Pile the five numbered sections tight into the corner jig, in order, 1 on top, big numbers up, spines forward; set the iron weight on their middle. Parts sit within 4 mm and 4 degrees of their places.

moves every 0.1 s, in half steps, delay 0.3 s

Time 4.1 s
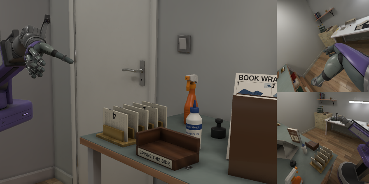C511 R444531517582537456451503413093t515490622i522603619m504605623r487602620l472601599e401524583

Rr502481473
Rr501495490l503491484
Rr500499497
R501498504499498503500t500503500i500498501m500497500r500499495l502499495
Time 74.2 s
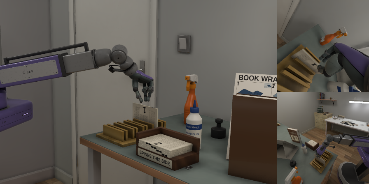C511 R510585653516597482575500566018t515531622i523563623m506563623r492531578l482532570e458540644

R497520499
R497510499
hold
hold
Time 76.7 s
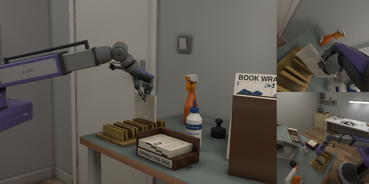C511 R510580653516597482575500566001t516541621i523559621m505555623r492529569l483530560e459537644

R497496499
R497476499t500522489i499492497r500500497
R497454499503500501500
R499446492508508504500
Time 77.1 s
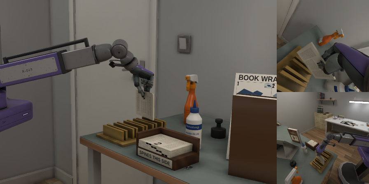C511 R510579653516597482575500566001t517540621i523559622m509555623r492528566l483531557e459535644

R501450485515516506500
R501458478520524508500
R502462474524528509500
R502468470525530510500t498522489
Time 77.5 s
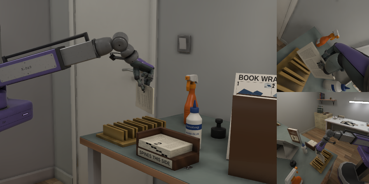C511 R510570652514598485578499563001t517540621i523558621m509555623r492528564l483531557e460529643

R501472466525530510500
R502476463525530510500
R503478459523530511500
R502482457523530511500
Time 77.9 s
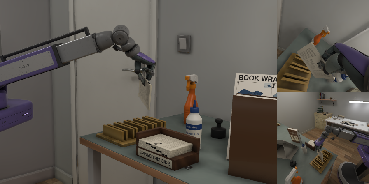C511 R511563648505600500589496546001t517540621i523558621m509555623r492528564l483531557e461522636

R501484455523532511500
R501488453524532513500
R500490451524530513500
R501492449521530512500
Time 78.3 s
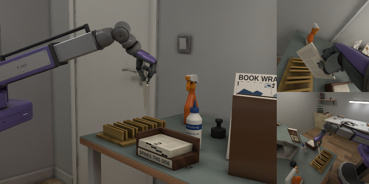C511 R512559640499599517597497524001t517540621i523558621m509555623r492528564l483531557e463519628

R501494447521530512500t498522489i499493498m496484491
R500496445522530514500
R502498444524530513500
R502500444522530514500
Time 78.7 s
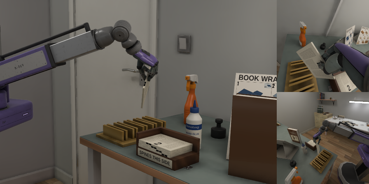C511 R512557630495594534600504502001t517540621i523558621m509555623r492528564l483531557e464518618

R501502442522530514500
R499502443522530514500
R501504441522530514500
R501506441522530516500
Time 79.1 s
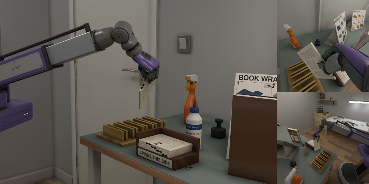C511 R513557619495587550597516482001t516541621i523559622m506555623r492528564l483531557e465519606

R501508441522530516500
R500510439522530514500t498521489
R501512441524530513500
R502514438524530515500
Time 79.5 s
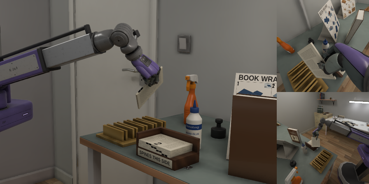C511 R514558607499577564588531465001t516541621i523559622m506555623r492528564l483531557e466520595

R502516440524528515500
R502516440522528516500
R501518441522528516500
R502520440522528516500
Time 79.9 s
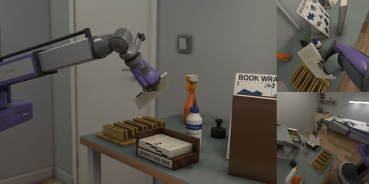C511 R515561595507564576575547454001t515541621i523559622m506555623r492528564l483531557e467524582

R503524442524528515500
R502526444524528515500
R501528447524528515500
R500528451525526517500
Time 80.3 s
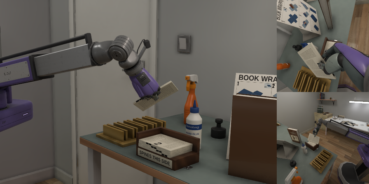C511 R517565582517552584558563449001t515541621i523559622m506555623r492528564l483531557e469528569

R500532451525526517500t498520490
R499536456523526517500
R497538461524526519500
R493542467524526519500
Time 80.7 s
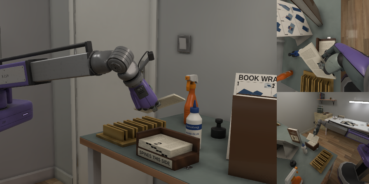C511 R518571571528538588540579453001t515541621i523559622m506555623r492528564l483531557e469535557

R492544471524524519500
R489546481524522521500
R487546486525522523500
R484544491523522524500
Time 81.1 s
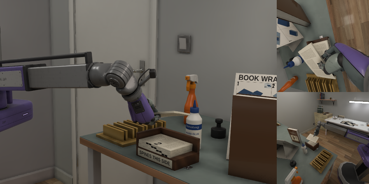C511 R518579563541527587520590462001t515541621i523559622m506555623r492528564l483531557e470543548

R484540495523520524500
R487532498520516521500
R489522499514512516500
R492512501510508509500
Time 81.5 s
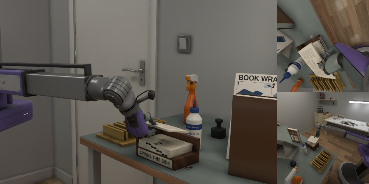C511 R516589560551520584499597478001t515541621i523559622m506555623r492528564l483531557e469553543

R494506502506504506500t497520490
hold
hold
hold
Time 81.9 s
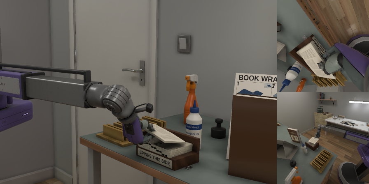C511 R514594560555517581488599488001t515541621i523559622m506555623r492528564l483531557e468558541

hold
hold
hold
R499496503
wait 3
R495520504490502491500
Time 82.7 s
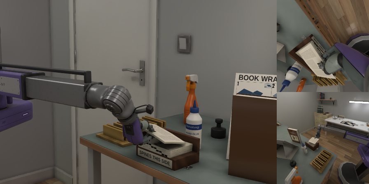C511 R514594560555517582487598489001t515541621i523559622m506555623r492528564l483531557e469558541

R494540506481502481500t496519491
R494544508485502486500
R498534507
R498524507
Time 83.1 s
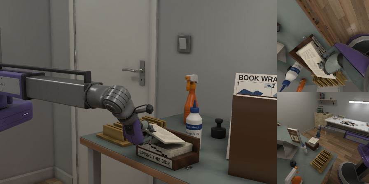C511 R514595560556517581489598486001t515540621i523559622m506555623r492528564l483531557e467560542

R496514506t498515493i500495498m499487493
R497506503t499505498i500498500m500496498r500500499
R497500503t500499500i500501500m501500500r500500501
R497496503499500498500m502501500r499500500
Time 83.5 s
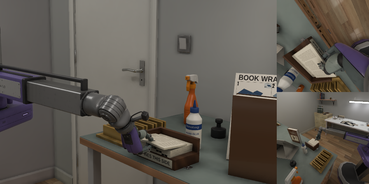C511 R514604562558519579495598480002t514540621i523558621m506555623r492528564l483531557e465566546

Rt499499500i500501500r500500499
Ri500501500m500501500r500500499
Rt499497500i500503500m500503500
Rt500496499i500504500m500504499
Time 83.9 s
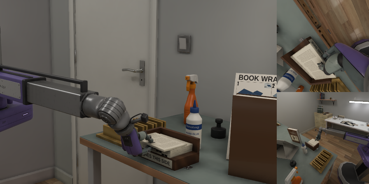C511 R514605562558519579495598480005t515538622i523559622m506557624r492528565l483531557e464567547

R498498501r500500501l500500501
Rt500497500i500501500r500500502l500500502
R496498499t500497501i500501501m500503500r499501506l499501504
R485498494t501498501i500502501r499501506l500500507
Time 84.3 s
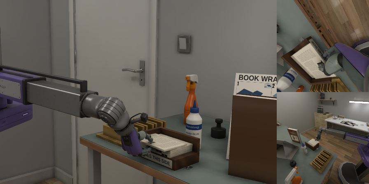C511 R514605562558519579495598480011t514536621i523562622m506560623r492528565l483531557e464567547

R473500488r499502508l500501510
R466498486r500502507l500500506
R466494486i501499500r500501503l500501505
R478484493r500501502l500501503
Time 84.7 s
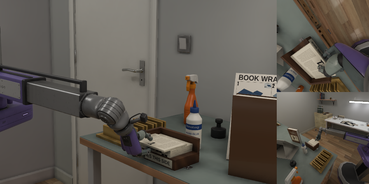C511 R513605562558519579495598480017t514532622i523565623m506563623r492529570l482531561e463567547

R494478500i500498500
R513484514i500499500l500501502
R529494528
R529498530
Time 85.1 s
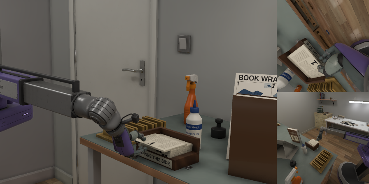C511 R507604559558519579495598480018t515532622i524565623m506564623r492531577l482532568e458567545

R520498523l500500501
R509498514
R501500508
R496500506
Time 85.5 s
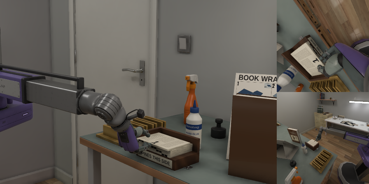C511 R512602563558519579495598480017t515532622i524564623m506564623r491531578l482533570e462565548

hold
hold
hold
R487498492
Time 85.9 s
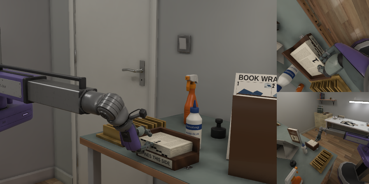C511 R513602565558519579495598480017t515532622i524563623m506564623r491531578l482532570e463565550

R477498483498498501500
R477490483491494499500
R483478487484488495500t500498500i500502500m500502500
R488466496476482491500t500494500i500506500m500506500
